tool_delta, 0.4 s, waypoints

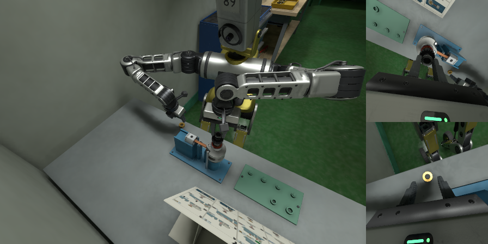R -56 680 636, 22 94 26, 78 0 -63, 53. L 103 504 387, 0 100 0, -94 0 34, 29. Base. Camera 764, -4 75 66, 100 5 0

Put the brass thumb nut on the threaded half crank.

R491500558500500501500 L500500517500500499471 B499500500
